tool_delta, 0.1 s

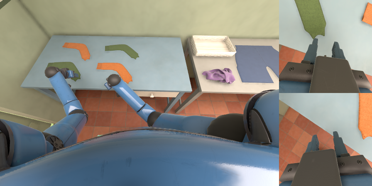R -222 680 410, -35 85 39, 75 0 66, 40. L -531 680 494, -9 85 52, 99 0 16, 40. Base. Camera 1581, 0 89 45, 100 0 0

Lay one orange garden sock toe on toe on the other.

R501499503 L500498503500500500500 B514521493
